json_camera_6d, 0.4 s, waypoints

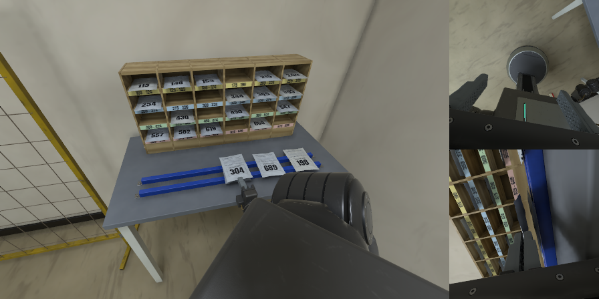R 68 132 774, -24 -61 76, 0 78 63, 3. L -274 117 34, 0 78 63, 55 -53 65, 110. Base. Head -57 39. Camera 1401, 0 -78 -63
{"right": {"position": [0.068, 0.132, 0.774], "rotation": [0.971, -0.152, 0.186, 0.001, 0.778, 0.629], "gripper": 0.003}, "left": {"position": [-0.274, 0.117, 0.034], "rotation": [-0.835, -0.346, 0.429, 0.551, -0.526, 0.648], "gripper": 0.110}, "base": [0.000, 0.000, 0.000], "head": [-0.986, 0.680]}

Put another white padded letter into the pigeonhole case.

{"right": {"position": [0.058, 0.060, 0.727], "rotation": [0.971, -0.149, 0.188, -0.007, 0.768, 0.640], "gripper": 0.000}, "left": {"position": [-0.274, 0.117, 0.034], "rotation": [-0.835, -0.346, 0.428, 0.551, -0.526, 0.648], "gripper": 0.110}, "base": [0.000, 0.000, 0.000], "head": [-0.986, 0.680]}
